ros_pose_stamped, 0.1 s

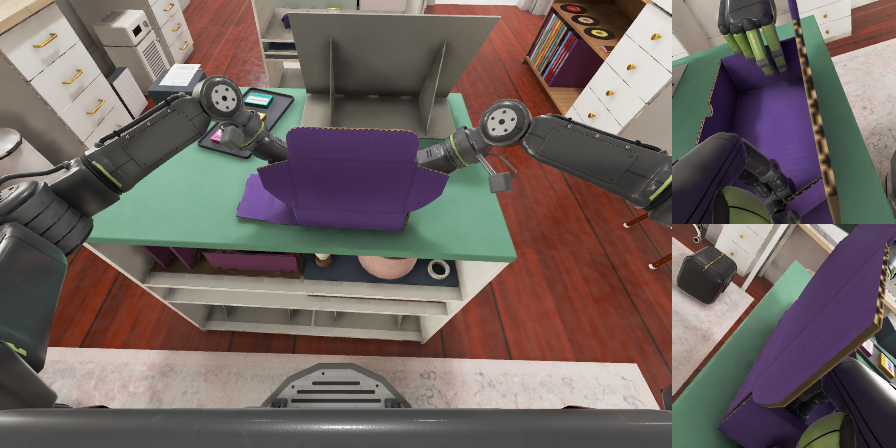R 466 -131 770, 1 12 -99, 7 99 12, 12, tips 15 31 124, 23 58 125, 5 58 124, -10 43 57, -22 41 52. L 478 91 766, -29 3 -96, -23 97 10, 0, tips 15 -40 124, 23 -53 125, 5 -51 124, -10 -43 55, -22 -42 51. Base. Head 0 55. Camera 94 -1 1226, 57 0 -82, 0 -100 0
right_pose: {position: {x: 0.4658, y: -0.1313, z: 0.7697}, orientation: {x: 0.034, y: 0.997, z: 0.062, w: 0.001}}
right_gripper: {position: 0.0122}
right_thumb: {thumb_x: 0.0151, thumb_y: 0.0309, thumb_z: 0.1237}
right_index: {index_x: 0.0231, index_y: 0.0582, index_z: 0.1251}
right_middle: {middle_x: 0.0049, middle_y: 0.0582, middle_z: 0.1242}
right_ring: {ring_x: -0.0100, ring_y: 0.0432, ring_z: 0.0571}
right_little: {little_x: -0.0218, little_y: 0.0413, little_z: 0.0520}
left_pose: {position: {x: 0.4780, y: 0.0911, z: 0.7662}, orientation: {x: 0.122, y: -0.981, z: -0.034, w: 0.145}}
left_gripper: {position: 0.0000}
left_thumb: {thumb_x: 0.0147, thumb_y: -0.0399, thumb_z: 0.1235}
left_index: {index_x: 0.0228, index_y: -0.0527, index_z: 0.1250}
left_middle: {middle_x: 0.0055, middle_y: -0.0512, middle_z: 0.1244}
left_ring: {ring_x: -0.0099, ring_y: -0.0428, ring_z: 0.0554}
left_little: {little_x: -0.0219, little_y: -0.0422, little_z: 0.0507}
base: {forward: 0.0000, left: 0.0000, turn_left: 0.000}
head: {pan: 0.000, tilt: 0.959}

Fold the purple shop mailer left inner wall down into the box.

right_pose: {position: {x: 0.4666, y: -0.1306, z: 0.7652}, orientation: {x: 0.036, y: 0.997, z: 0.065, w: 0.000}}
right_gripper: {position: 0.0002}
right_thumb: {thumb_x: 0.0171, thumb_y: 0.0489, thumb_z: 0.1177}
right_index: {index_x: 0.0221, index_y: 0.0482, index_z: 0.1211}
right_middle: {middle_x: 0.0059, middle_y: 0.0521, middle_z: 0.1212}
right_ring: {ring_x: -0.0100, ring_y: 0.0430, ring_z: 0.0556}
right_little: {little_x: -0.0216, little_y: 0.0413, little_z: 0.0514}
left_pose: {position: {x: 0.4772, y: 0.0923, z: 0.7641}, orientation: {x: 0.121, y: -0.981, z: -0.038, w: 0.144}}
left_thumb: {thumb_x: 0.0183, thumb_y: -0.0777, thumb_z: 0.1006}
left_index: {index_x: 0.0203, index_y: -0.0397, index_z: 0.1191}
left_middle: {middle_x: 0.0047, middle_y: -0.0322, middle_z: 0.1124}
left_ring: {ring_x: -0.0101, ring_y: -0.0430, ring_z: 0.0551}
left_little: {little_x: -0.0212, little_y: -0.0415, little_z: 0.0516}
